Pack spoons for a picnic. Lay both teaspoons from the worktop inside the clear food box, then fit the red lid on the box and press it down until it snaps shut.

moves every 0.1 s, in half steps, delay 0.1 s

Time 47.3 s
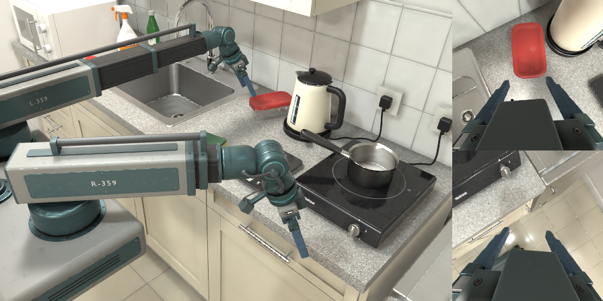C535 R541677417534594504510500401080e495618412 L519675602540591515537499407080e476618576

hold
hold
hold
hold
hold
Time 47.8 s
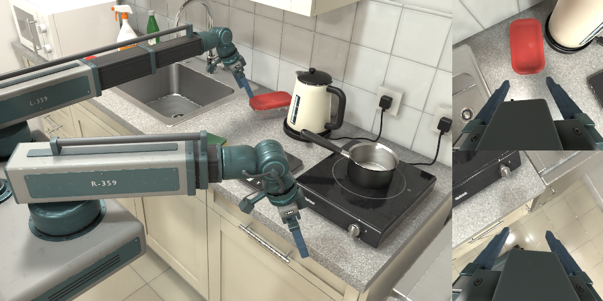C535 R541677417534594504511500401080e495618412 L517675601539591515537499407080e475618575

hold
hold
hold
hold
hold
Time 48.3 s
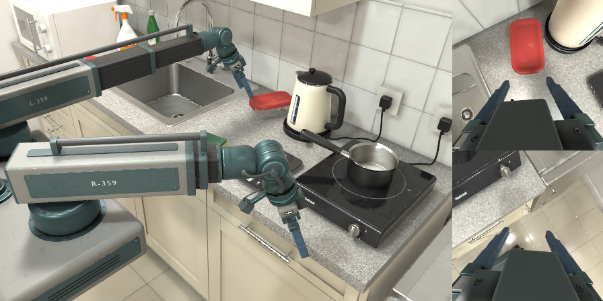C535 R541677417534594504511500401080e495618412 L517675601539591515537499407080e475618574

done
